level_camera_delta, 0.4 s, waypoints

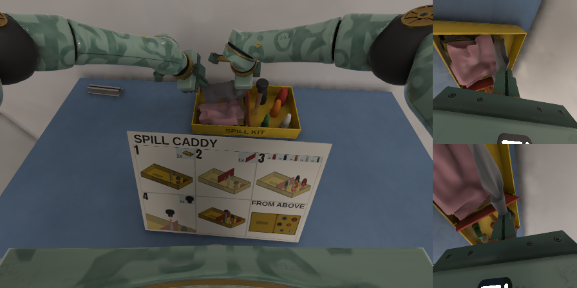R 98 436 526, 19 85 49, 5 -51 86, 3. L -43 446 532, 39 80 46, 6 -52 85, 4. Base. Head 0 57. Camera 595, 0 84 54, 100 0 0

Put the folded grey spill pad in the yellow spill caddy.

R498525455479500502502 L498522455479501502502
